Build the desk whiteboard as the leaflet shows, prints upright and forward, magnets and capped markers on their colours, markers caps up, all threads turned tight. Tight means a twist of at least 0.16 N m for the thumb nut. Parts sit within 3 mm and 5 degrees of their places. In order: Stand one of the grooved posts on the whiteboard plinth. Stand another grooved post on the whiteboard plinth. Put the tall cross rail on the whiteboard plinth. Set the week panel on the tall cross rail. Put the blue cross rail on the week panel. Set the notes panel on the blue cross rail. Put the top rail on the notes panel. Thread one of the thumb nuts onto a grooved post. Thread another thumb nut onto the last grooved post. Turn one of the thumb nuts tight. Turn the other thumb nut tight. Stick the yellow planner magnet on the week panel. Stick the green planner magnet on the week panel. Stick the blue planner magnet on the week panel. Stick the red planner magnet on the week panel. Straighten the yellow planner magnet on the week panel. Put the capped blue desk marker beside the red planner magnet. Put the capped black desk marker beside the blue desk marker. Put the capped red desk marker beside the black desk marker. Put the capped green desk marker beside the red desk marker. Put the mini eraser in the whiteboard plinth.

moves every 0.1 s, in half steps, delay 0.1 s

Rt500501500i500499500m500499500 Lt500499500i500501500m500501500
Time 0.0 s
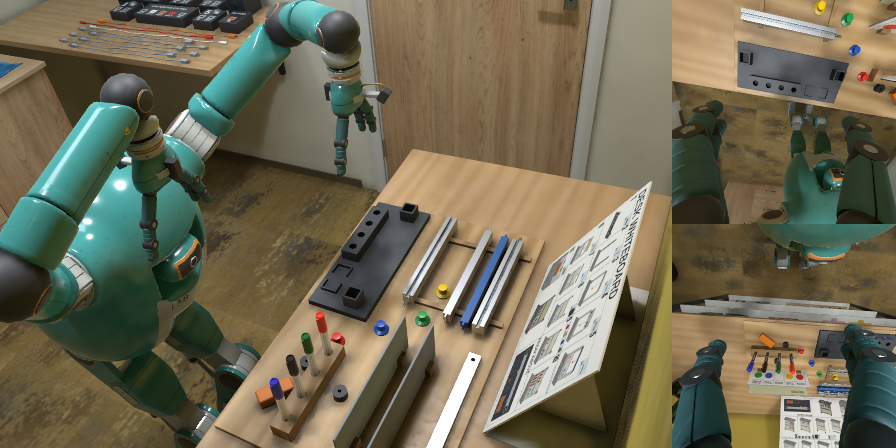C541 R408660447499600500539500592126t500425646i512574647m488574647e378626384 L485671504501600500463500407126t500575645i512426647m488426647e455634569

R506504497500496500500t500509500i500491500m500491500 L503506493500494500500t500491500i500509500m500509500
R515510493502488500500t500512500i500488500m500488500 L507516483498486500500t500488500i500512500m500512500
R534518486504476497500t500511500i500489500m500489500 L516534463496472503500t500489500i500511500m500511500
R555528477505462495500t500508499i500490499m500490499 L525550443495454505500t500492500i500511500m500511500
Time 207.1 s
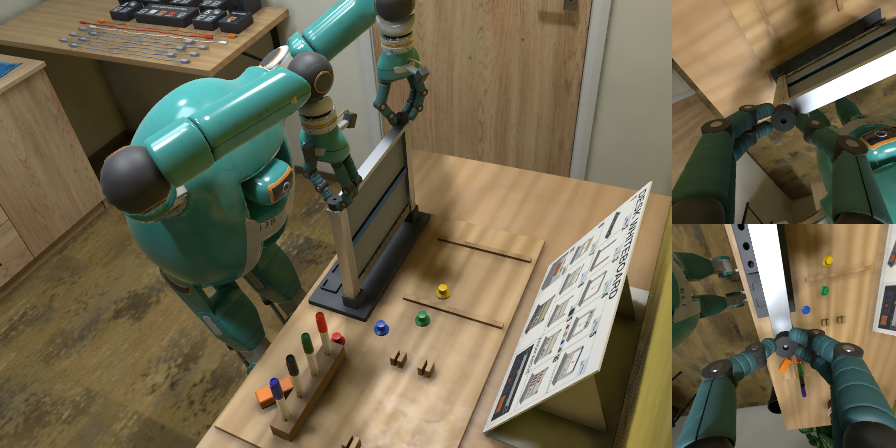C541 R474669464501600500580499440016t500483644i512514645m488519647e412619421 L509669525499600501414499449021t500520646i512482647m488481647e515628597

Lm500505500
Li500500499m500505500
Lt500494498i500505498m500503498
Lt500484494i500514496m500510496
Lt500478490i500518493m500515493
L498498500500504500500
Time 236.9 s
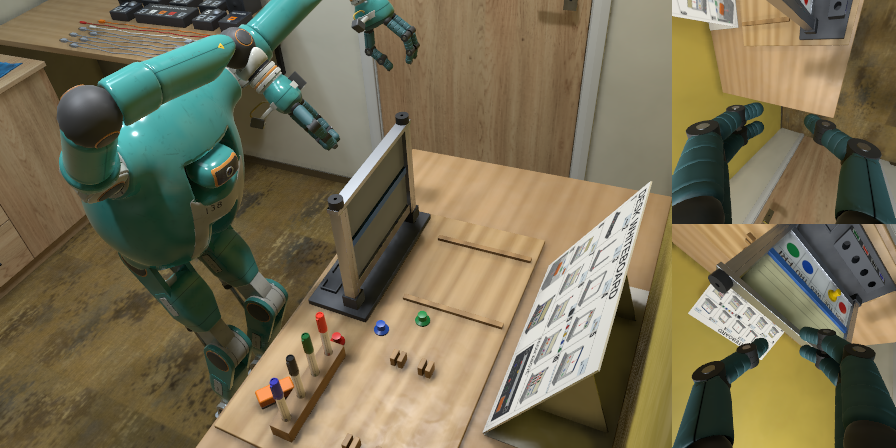C541 R473660495561574470488545588034t500474645i512525647m488525647e389611455 L512659567540589478423546544044t500531645i512470647m488470646e473637647

hold
hold
R498500500
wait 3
B504500500
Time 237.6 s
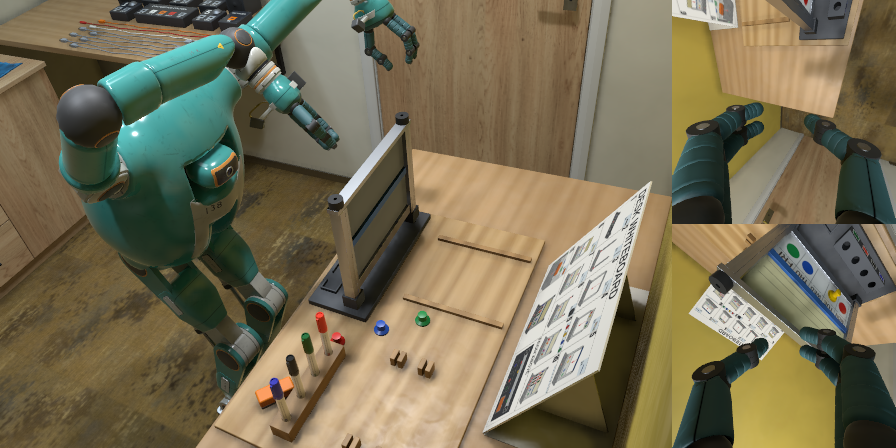C541 R473660495561574470488545588034t500474645i512525647m488525647e389611455 L512659567540589478423546544044t500531645i512470647m488470646e473637647

B515500500
B530500501
R509504494500500502500 B543500501
B552500501
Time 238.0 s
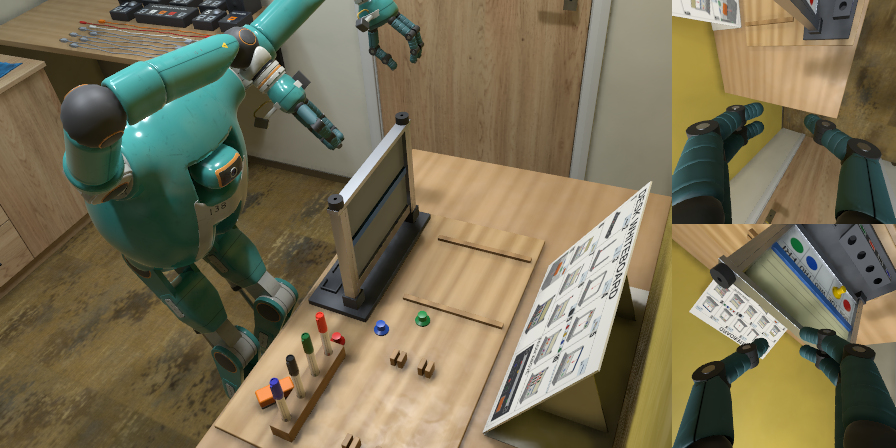C541 R477659492561573470488546588034t500474645i512525647m488525647e395611452 L517659564541588478423547544044t500531645i512470647m488470646e478637644

B555499501
B553499501
B546500501
B535500501
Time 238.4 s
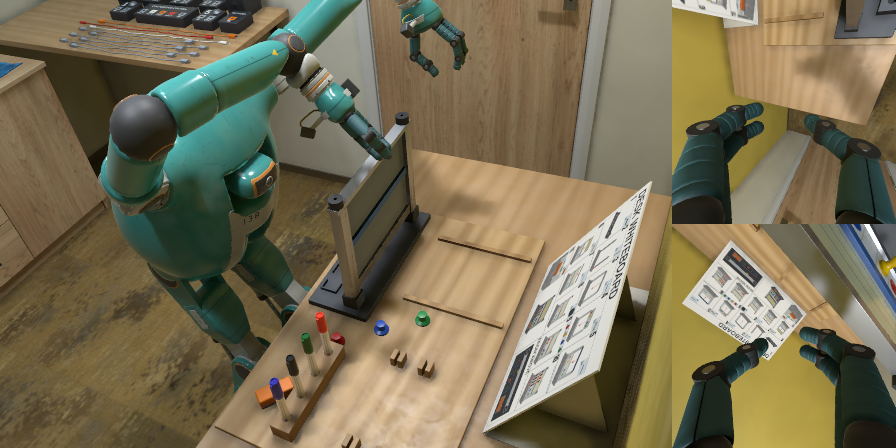C541 R499660480560574471488545588034t500474645i512525647m488525647e415611440 L539660552540589478422546543044t500531645i512470647m488470646e498637632

B520500501
hold
hold
hold
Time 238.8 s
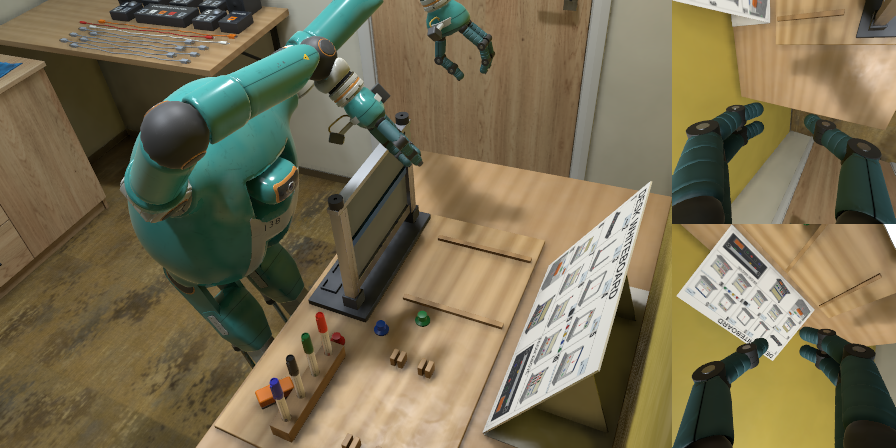C541 R509661474560574471487545588034t500474645i512525647m488525647e425611435 L548660547540589479422545543044t500531645i512470647m488470646e507637627

hold
hold
hold
hold
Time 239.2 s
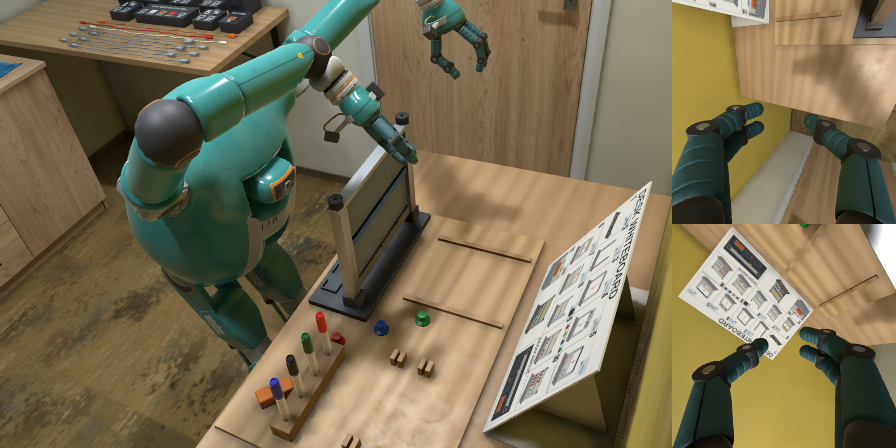C541 R508660475560574471487545588034t500474645i512525647m488525647e424611435 L547660548540589478422546543044t500531645i512470647m488470646e507637627

hold
hold
hold
R501514494499496506500
